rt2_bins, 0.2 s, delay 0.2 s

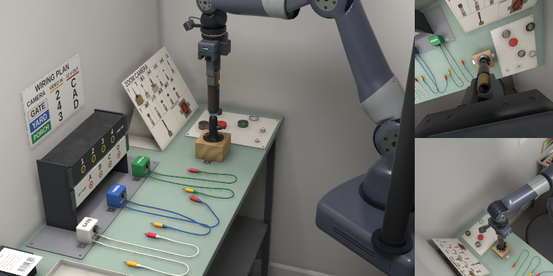R 563 180 239, 0 0 -100, 53 -85 0, 27. Camera -671 1115 912, 70 -52 -49, -60 -80 0

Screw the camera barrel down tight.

0 128 127 128 128 128 128 168
